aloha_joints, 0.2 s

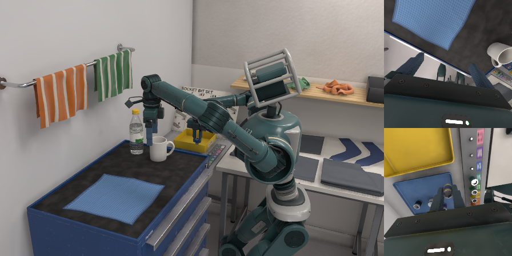R joints 104 92 -108 109 -92 86 123, 351 -474 100, 1 0 -100, -96 29 -1, 21. L joints 136 24 -117 72 -50 98 -139, 493 156 384, 0 0 -100, 0 -100 0, 110. Torso joints 360. Base. Camera 254 1513 973, 6 -93 -37, -100 -7 2
[2.367, 0.415, -2.047, 1.255, -0.865, 1.713, -2.427, 1.00, 1.812, 1.614, -1.891, 1.899, -1.608, 1.492, 2.154, 0.19, 0.360, 0.000, 0.000, 0.000]

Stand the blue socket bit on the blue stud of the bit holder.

[2.368, 0.416, -2.047, 1.258, -0.865, 1.711, -2.427, 1.00, 1.938, 1.757, -1.995, 2.035, -1.657, 1.542, 2.159, 0.00, 0.361, 0.000, 0.000, 0.000]
